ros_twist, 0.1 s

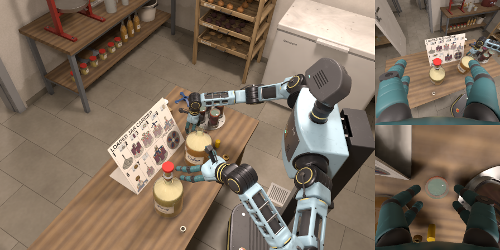R 532 -322 816, 0 0 -100, -25 -97 0, 61, tips 19 -39 131, 19 38 131, -19 39 131, -19 -38 131. L 471 241 1306, 63 -53 -57, -64 -77 0, 112, tips 19 66 131, 19 -66 131, -19 -66 131, -19 66 131. Base. Camera 445 841 2198, 7 -65 -76, -99 -15 4

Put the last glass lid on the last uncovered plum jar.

right_twist: {linear: {x: 0.004, y: -0.004, z: -0.085}, angular: {x: 0.00, y: 0.02, z: 0.00}}
right_gripper: {position: 0.062}
right_thumb: {thumb_x: 0.000, thumb_y: 0.000, thumb_z: 0.000}
right_index: {index_x: 0.000, index_y: 0.000, index_z: 0.000}
right_middle: {middle_x: 0.000, middle_y: 0.000, middle_z: 0.000}
right_ring: {ring_x: 0.000, ring_y: 0.000, ring_z: 0.000}
left_twist: {linear: {x: 0.000, y: 0.000, z: 0.000}, angular: {x: 0.00, y: 0.00, z: 0.00}}
left_gripper: {position: 0.112}
left_thumb: {thumb_x: 0.000, thumb_y: 0.000, thumb_z: 0.000}
left_index: {index_x: 0.000, index_y: 0.000, index_z: 0.000}
left_middle: {middle_x: 0.000, middle_y: 0.000, middle_z: 0.000}
left_ring: {ring_x: 0.000, ring_y: 0.000, ring_z: 0.000}
cmd_vel: {linear: {x: 0.000, y: 0.000}, angular: {z: 0.00}}
